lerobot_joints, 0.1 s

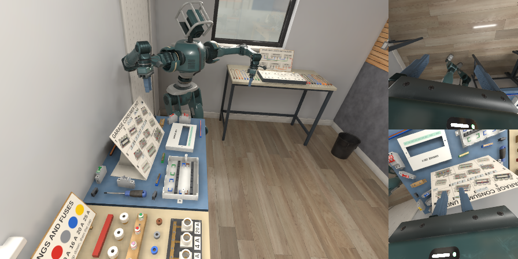R joints 131 83 -99 81 -92 111 -46, 387 -573 365, 18 -3 -98, 66 -74 14, 28. L joints 92 78 -87 113 -88 95 -115, 388 377 197, 0 1 -100, 51 -86 -1, 110. Torso joints 453. Base. Camera 1320 -1066 847, -60 55 -58, 64 77 6
{"right_j1.pos": 130.7, "right_j2.pos": 83.1, "right_j3.pos": -99.3, "right_j4.pos": 80.7, "right_j5.pos": -91.6, "right_j6.pos": 111.0, "right_j7.pos": -45.5, "right_grip.pos": 25, "left_j1.pos": 92.0, "left_j2.pos": 78.5, "left_j3.pos": -87.1, "left_j4.pos": 112.9, "left_j5.pos": -88.0, "left_j6.pos": 94.7, "left_j7.pos": -115.1, "left_grip.pos": 100, "t1.pos": 453.4, "forward.pos": 0.0, "left.pos": 0.0, "turn_left.pos": 0.0}

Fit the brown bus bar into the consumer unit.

{"right_j1.pos": 130.5, "right_j2.pos": 84.2, "right_j3.pos": -98.1, "right_j4.pos": 75.7, "right_j5.pos": -98.1, "right_j6.pos": 111.0, "right_j7.pos": -36.3, "right_grip.pos": 25, "left_j1.pos": 92.0, "left_j2.pos": 78.5, "left_j3.pos": -87.1, "left_j4.pos": 112.9, "left_j5.pos": -88.0, "left_j6.pos": 94.7, "left_j7.pos": -115.1, "left_grip.pos": 100, "t1.pos": 453.4, "forward.pos": 0.1, "left.pos": 0.1, "turn_left.pos": 0.0}
